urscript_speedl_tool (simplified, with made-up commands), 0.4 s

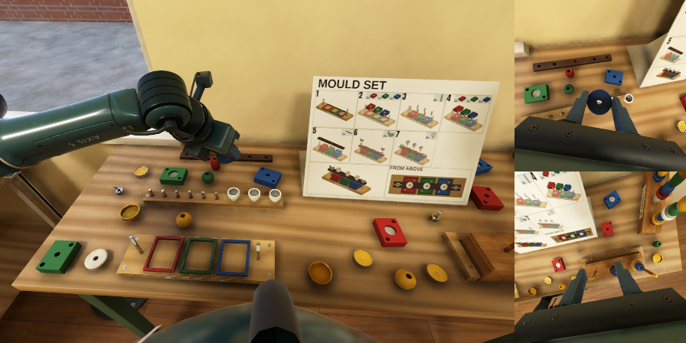R 542 200 284, 2 97 25, 100 0 -5, 51. L -69 328 400, 26 82 51, 89 0 -45, 42. Base. Camera 501, 0 70 72, 100 0 0

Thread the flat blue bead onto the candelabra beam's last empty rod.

right: speedl(in_tool([0.000, 0.000, 0.000, 0.00, 0.00, 0.00]), a=5)
right: rq_move(136)
left: speedl(in_tool([0.000, 0.000, 0.000, 0.00, 0.00, 0.00]), a=5)
left: rq_move(170)
set_base([-0.002, -0.023, -0.038])
